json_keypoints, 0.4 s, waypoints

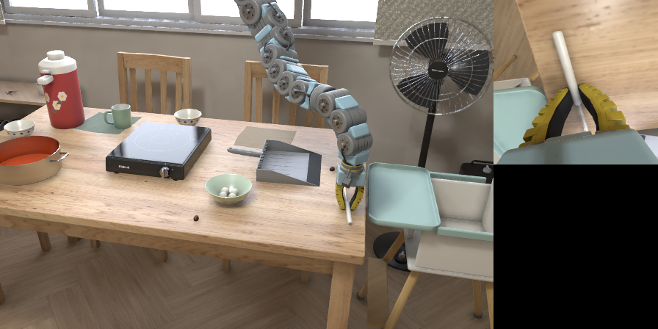R 553 406 7, 0 0 -100, 12 -99 0, 10. Base. Camera 1860 350 819, -87 -18 -46, -20 98 0
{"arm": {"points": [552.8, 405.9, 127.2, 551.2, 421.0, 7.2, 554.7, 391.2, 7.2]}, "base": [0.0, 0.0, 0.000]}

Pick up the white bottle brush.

{"arm": {"points": [548.3, 411.3, 147.0, 547.3, 423.6, 27.1, 550.1, 400.0, 27.0]}, "base": [0.0, 0.3, 0.000]}
